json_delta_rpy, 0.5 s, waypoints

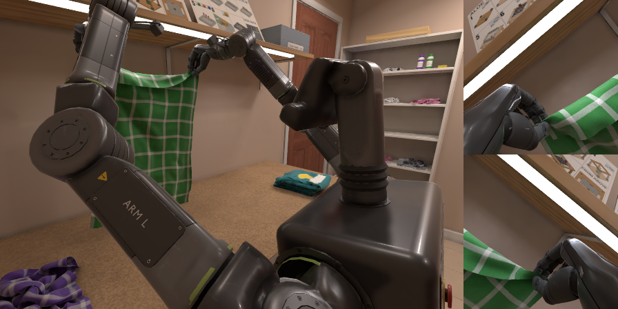R 687 -173 558, 67 4 -74, 74 6 67, 0, tips 16 43 122, 20 58 125, 5 58 125, -13 53 122, -28 55 110. L 693 137 556, 67 -8 -74, -74 8 -67, 0, tips 16 -43 122, 21 -58 125, 5 -58 124, -12 -55 122, -28 -56 109. Base. Camera -14 386 468, 65 -72 -24, -74 -67 0

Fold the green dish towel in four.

{"right": {"position": {"x": -1.5, "y": -2.7, "z": 0.4}, "rotation": {"roll": 0.2, "pitch": -0.1, "yaw": 0.1}, "thumb": {"thumb_x": 0.3, "thumb_y": 9.7, "thumb_z": -3.9}, "index": {"index_x": -0.3, "index_y": -8.3, "index_z": -3.1}, "middle": {"middle_x": 0.1, "middle_y": -3.7, "middle_z": -1.6}}, "left": {"position": {"x": -1.4, "y": -2.8, "z": 0.9}, "rotation": {"roll": 0.2, "pitch": -0.1, "yaw": 0.1}, "thumb": {"thumb_x": 0.2, "thumb_y": -8.5, "thumb_z": -3.1}, "index": {"index_x": -0.2, "index_y": 7.3, "index_z": -2.5}, "middle": {"middle_x": 0.1, "middle_y": 1.5, "middle_z": -0.3}, "ring": {"ring_x": 0.0, "ring_y": 0.1, "ring_z": 0.0}, "little": {"little_x": 0.0, "little_y": 0.1, "little_z": 0.0}}, "base": {"forward": -59.0, "left": -116.7, "turn_left": -1.9}}
